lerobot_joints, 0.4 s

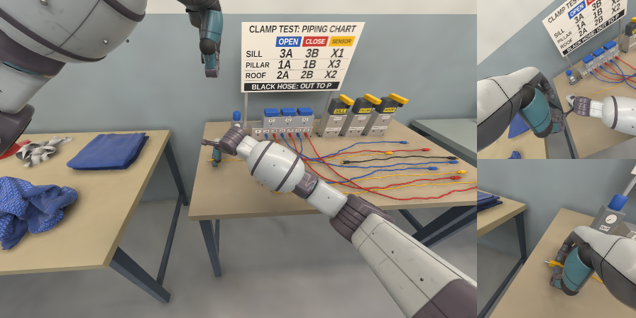R joints 81 21 -56 91 31 -68 63, 848 69 1, 4 34 -94, 100 -1 4, 1, tips 24 41 133, 27 71 135, 9 54 91. L joints 122 29 -56 113 67 -115 70, 655 22 429, 0 0 -100, -100 0 0, 13, tips 24 -34 133, 26 -81 135, 8 -55 93. Torso joints 418. Base. Head -4 40. Camera 228 -6 530, 76 -5 -64, -7 -100 0
{"right_j1.pos": 80.6, "right_j2.pos": 21.3, "right_j3.pos": -56.2, "right_j4.pos": 91.4, "right_j5.pos": 30.8, "right_j6.pos": -68.3, "right_j7.pos": 62.6, "right_grip.pos": 1, "right_thumb_x.pos": 24.3, "right_thumb_y.pos": 40.8, "right_thumb_z.pos": 132.9, "right_index_x.pos": 27.2, "right_index_y.pos": 70.7, "right_index_z.pos": 135.0, "right_middle_x.pos": 8.8, "right_middle_y.pos": 54.1, "right_middle_z.pos": 91.2, "left_j1.pos": 121.7, "left_j2.pos": 28.6, "left_j3.pos": -55.5, "left_j4.pos": 113.1, "left_j5.pos": 66.9, "left_j6.pos": -114.9, "left_j7.pos": 70.2, "left_grip.pos": 11, "left_thumb_x.pos": 24.0, "left_thumb_y.pos": -34.5, "left_thumb_z.pos": 133.3, "left_index_x.pos": 25.9, "left_index_y.pos": -81.4, "left_index_z.pos": 135.0, "left_middle_x.pos": 8.2, "left_middle_y.pos": -54.8, "left_middle_z.pos": 93.2, "t1.pos": 418.0, "forward.pos": 0.0, "left.pos": 0.0, "turn_left.pos": 0.0, "pan.pos": -4.0, "tilt.pos": 40.0}

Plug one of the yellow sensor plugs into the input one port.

{"right_j1.pos": 82.5, "right_j2.pos": 21.4, "right_j3.pos": -53.0, "right_j4.pos": 93.4, "right_j5.pos": 29.9, "right_j6.pos": -76.8, "right_j7.pos": 69.0, "right_grip.pos": 0, "right_thumb_x.pos": 24.3, "right_thumb_y.pos": 45.2, "right_thumb_z.pos": 131.5, "right_index_x.pos": 27.6, "right_index_y.pos": 66.7, "right_index_z.pos": 133.4, "right_middle_x.pos": 8.8, "right_middle_y.pos": 54.1, "right_middle_z.pos": 84.8, "left_j1.pos": 121.7, "left_j2.pos": 28.6, "left_j3.pos": -55.5, "left_j4.pos": 113.0, "left_j5.pos": 66.9, "left_j6.pos": -114.9, "left_j7.pos": 70.2, "left_grip.pos": 11, "left_thumb_x.pos": 23.9, "left_thumb_y.pos": -33.8, "left_thumb_z.pos": 133.5, "left_index_x.pos": 25.7, "left_index_y.pos": -80.8, "left_index_z.pos": 135.2, "left_middle_x.pos": 8.2, "left_middle_y.pos": -54.9, "left_middle_z.pos": 93.2, "t1.pos": 418.0, "forward.pos": 0.0, "left.pos": 0.0, "turn_left.pos": 0.0, "pan.pos": -4.1, "tilt.pos": 40.0}
